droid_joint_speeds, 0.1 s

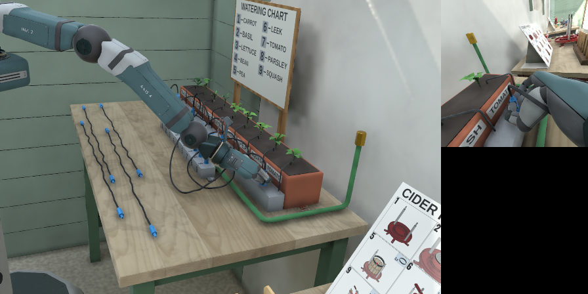R joints 73 90 43 -14 68, 341 -778 890, 71 -39 -59, -50 -86 -3, 2, tips 18 34 106, 18 58 109, 7 45 63. Torso joints 771. Base. Camera -661 -1162 1427, 81 43 -39, 49 -87 6

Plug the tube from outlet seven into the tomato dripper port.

[-0.01, 0.03, -0.04, 0.03, -0.04, 1.00, 0.000, 0.000, 0.000, 0.000, 0.000, 0.000, 0.000, 0.000, 0.000, -0.001, 0.000, 0.000, 0.00]
